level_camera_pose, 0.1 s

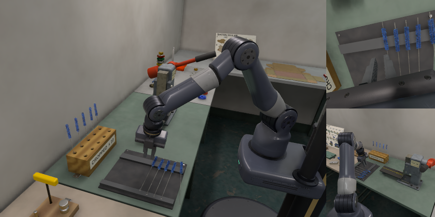R -18 586 734, -7 99 14, 98 9 -18, 18. Base. Camera 660, 3 46 89, 100 -6 0
R496646434493599514598509482018 B500500500

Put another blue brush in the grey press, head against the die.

R498650432498600504597503474018
